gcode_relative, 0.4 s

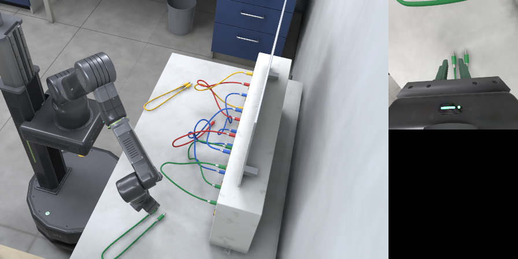R 528 -322 856, 18 33 -93, 87 -48 0, 25. Base. Camera 805 -1040 2190, -13 64 -76, 96 27 6

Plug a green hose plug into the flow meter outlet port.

G91 G1 X1.4 Y-0.5 Z-31.3 A0.1 B0.0 C-0.5 S25.5
